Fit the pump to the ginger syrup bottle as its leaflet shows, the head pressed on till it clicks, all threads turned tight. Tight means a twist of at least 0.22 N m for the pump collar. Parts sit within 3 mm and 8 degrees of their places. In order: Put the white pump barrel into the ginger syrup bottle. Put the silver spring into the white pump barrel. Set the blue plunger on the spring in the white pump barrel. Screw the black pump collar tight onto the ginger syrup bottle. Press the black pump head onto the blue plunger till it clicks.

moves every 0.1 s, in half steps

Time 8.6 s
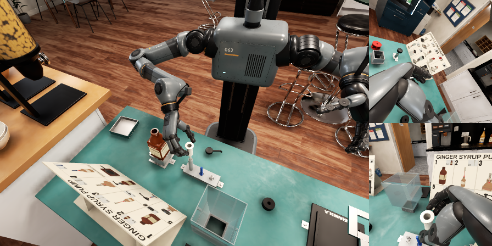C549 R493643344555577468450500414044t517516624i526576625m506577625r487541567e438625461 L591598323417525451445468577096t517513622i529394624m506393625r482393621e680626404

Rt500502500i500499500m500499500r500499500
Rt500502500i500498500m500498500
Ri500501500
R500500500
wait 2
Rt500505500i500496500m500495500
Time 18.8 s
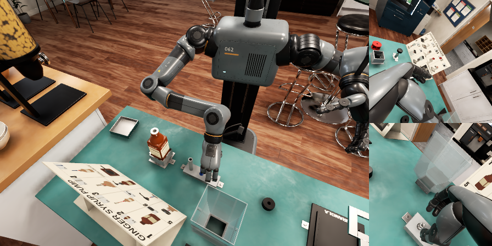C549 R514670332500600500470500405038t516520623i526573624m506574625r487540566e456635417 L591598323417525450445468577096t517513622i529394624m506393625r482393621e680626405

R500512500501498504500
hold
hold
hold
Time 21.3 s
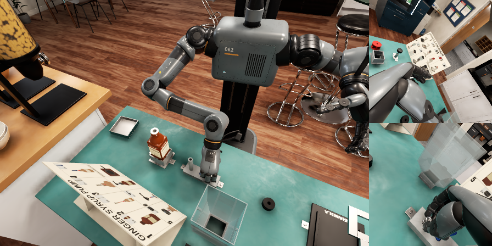C549 R513678332499600500470500405006t517535623i525559624m506554624r487540565e456637419 L591598323417525451445468577096t517513622i529394623m506393625r482393621e680626405

R500458500r500500497
R497438503i500495498r500500497
R488420508
R476408512r500501498
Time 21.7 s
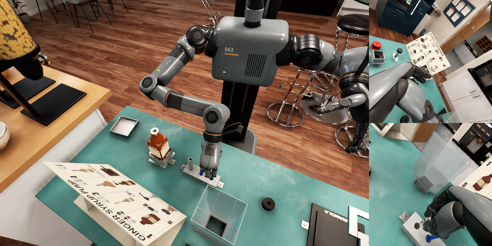C549 R513666332499600500470500405005t517535624i525559625m506554624r487540561e455633418 L591598323417525451445468577096t517513622i529394624m506393625r482393621e680626405

R460408522500502500500e469456513
R444416531
R430428539501502501500
R420438546
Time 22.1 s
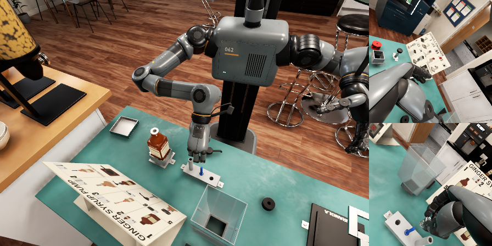C549 R502648338499600499469499405005t517535624i525559625m506554624r487541560e447624424 L591598323417525451445468577096t517513622i529394624m506393625r482393621e680626405

R417448549
R414450549
R415450547501502501500
R417450549e472450584
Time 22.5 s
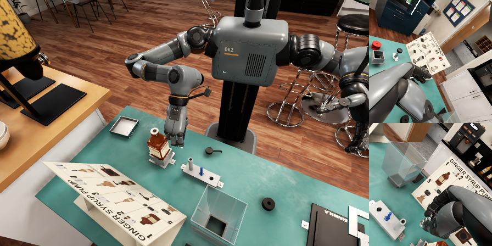C549 R484637349499600500468499405005t517535624i525559625m506554624r487541560e438617441 L591598323417525451445468577096t517513622i529394624m506393625r482393621e680626405

R417450549
R420454546500502500500
R428470541
R441488534
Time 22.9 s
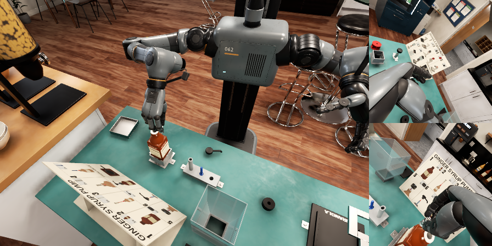C549 R467628359499600500467499406005t517535624i525559625m506554624r487541560e435607459 L591598323417525451445468577096t517513622i529394624m506393625r482393621e680626405

R460502522
R476506512503502500500
R489506505
hold
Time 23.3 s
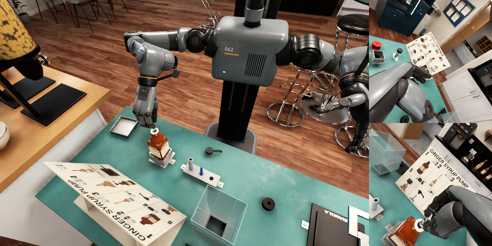C549 R461628362499600501467501406005t517535624i525559625m506554624r487541560e435604466 L591598323417525451445468577096t517513622i529394623m506393625r482393621e680626405

hold
hold
R499506499501500499500
R496512498502500496500
R497516500502500496500
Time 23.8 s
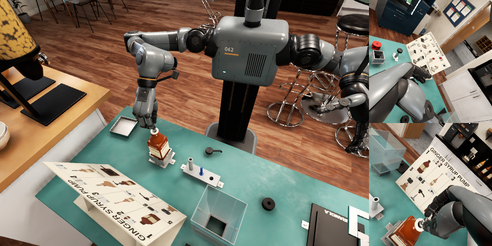C549 R461630362500600502467502406005t517535624i525559625m506554624r487541560e435605466 L591598323417525451445468577096t517513622i529394624m506393625r482393621e680626405

R500518500
R500518500
R500518500
R500516500
